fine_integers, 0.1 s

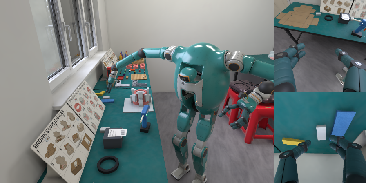R 284 -784 86, 27 -22 -94, 63 78 0, 50, tips 0 -34 146, 12 33 147, -12 33 147. L 393 365 268, 64 -45 -62, -57 -82 0, 82, tips 0 50 146, 12 -49 146, -12 -49 146. Base. Camera 1238 611 761, -64 -66 -39, -71 71 -4
28420,-78415,8612,9278,26389,-1675,4957,0,-3365,14555,1152,3336,14678,-1152,3270,14685,39292,36529,26811,24968,-7862,12035,8224,0,4998,14599,1151,-4938,14642,-1152,-4933,14643,0,0,0

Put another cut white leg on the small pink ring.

28419,-78414,7812,9280,26404,-1668,5012,0,-3369,14579,1152,3328,14684,-1151,3286,14684,39263,36544,26771,24967,-7860,12034,8253,0,4950,14614,1151,-4967,14642,-1152,-4986,14638,10,2,-1
